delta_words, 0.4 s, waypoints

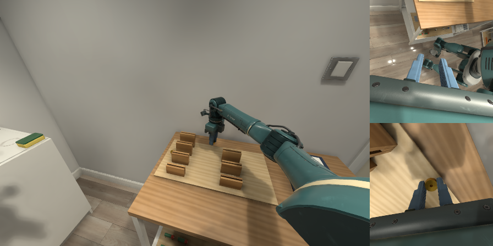R 148 449 591, 0 100 0, 64 0 77, 23. L -359 150 135, 52 83 22, 71 -27 -65, 32. Base. Head -28 30. Camera 1282, 0 50 87, 100 0 0

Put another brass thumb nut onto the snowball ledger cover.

R right 28 up 36 near 13 ccw 11 close 23 L right 0 B500500500
